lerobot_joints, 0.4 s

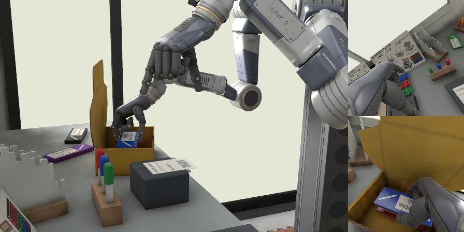R joints -16 5 5 99 9 -60 28, 501 -66 71, 8 46 -88, 99 -17 0, 32, tips 15 14 124, 15 78 125, 6 45 63, -10 42 56, -22 41 51. L joints 70 58 -54 117 46 -101 32, 452 340 296, 4 -3 -100, -97 -26 -3, 72, tips 15 12 123, 15 -105 124, 6 -43 75, -10 -40 66, -21 -39 60. Torso joints 586. Base. Camera 614 1130 444, -20 -95 -25, -98 20 0
{"right_j1.pos": -15.6, "right_j2.pos": 5.1, "right_j3.pos": 5.2, "right_j4.pos": 99.0, "right_j5.pos": 9.1, "right_j6.pos": -59.6, "right_j7.pos": 28.1, "right_grip.pos": 34, "right_thumb_x.pos": 15.1, "right_thumb_y.pos": 14.2, "right_thumb_z.pos": 124.4, "right_index_x.pos": 14.7, "right_index_y.pos": 78.4, "right_index_z.pos": 125.4, "right_middle_x.pos": 6.1, "right_middle_y.pos": 44.6, "right_middle_z.pos": 62.9, "right_ring_x.pos": -10.3, "right_ring_y.pos": 42.1, "right_ring_z.pos": 56.2, "right_little_x.pos": -21.6, "right_little_y.pos": 41.4, "right_little_z.pos": 51.1, "left_j1.pos": 70.3, "left_j2.pos": 58.2, "left_j3.pos": -53.9, "left_j4.pos": 117.3, "left_j5.pos": 46.1, "left_j6.pos": -100.7, "left_j7.pos": 32.4, "left_grip.pos": 75, "left_thumb_x.pos": 15.1, "left_thumb_y.pos": 12.3, "left_thumb_z.pos": 123.0, "left_index_x.pos": 15.5, "left_index_y.pos": -105.5, "left_index_z.pos": 123.8, "left_middle_x.pos": 6.0, "left_middle_y.pos": -43.5, "left_middle_z.pos": 74.7, "left_ring_x.pos": -9.7, "left_ring_y.pos": -40.1, "left_ring_z.pos": 66.4, "left_little_x.pos": -21.1, "left_little_y.pos": -39.1, "left_little_z.pos": 60.1, "t1.pos": 585.8, "forward.pos": 0.0, "left.pos": 0.0, "turn_left.pos": 0.0}

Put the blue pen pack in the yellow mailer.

{"right_j1.pos": -15.5, "right_j2.pos": 3.3, "right_j3.pos": 5.1, "right_j4.pos": 93.6, "right_j5.pos": 10.0, "right_j6.pos": -52.4, "right_j7.pos": 26.8, "right_grip.pos": 18, "right_thumb_x.pos": 16.1, "right_thumb_y.pos": 27.2, "right_thumb_z.pos": 122.4, "right_index_x.pos": 15.7, "right_index_y.pos": 64.4, "right_index_z.pos": 123.4, "right_middle_x.pos": 6.0, "right_middle_y.pos": 44.6, "right_middle_z.pos": 62.8, "right_ring_x.pos": -10.5, "right_ring_y.pos": 42.4, "right_ring_z.pos": 56.0, "right_little_x.pos": -21.2, "right_little_y.pos": 41.4, "right_little_z.pos": 51.0, "left_j1.pos": 70.3, "left_j2.pos": 58.2, "left_j3.pos": -53.9, "left_j4.pos": 117.3, "left_j5.pos": 46.1, "left_j6.pos": -100.7, "left_j7.pos": 32.4, "left_grip.pos": 75, "left_thumb_x.pos": 15.0, "left_thumb_y.pos": 12.0, "left_thumb_z.pos": 123.1, "left_index_x.pos": 15.7, "left_index_y.pos": -105.6, "left_index_z.pos": 124.2, "left_middle_x.pos": 5.7, "left_middle_y.pos": -43.0, "left_middle_z.pos": 75.4, "left_ring_x.pos": -9.8, "left_ring_y.pos": -40.1, "left_ring_z.pos": 66.2, "left_little_x.pos": -20.9, "left_little_y.pos": -39.2, "left_little_z.pos": 60.2, "t1.pos": 585.8, "forward.pos": 0.0, "left.pos": 0.0, "turn_left.pos": 0.0}
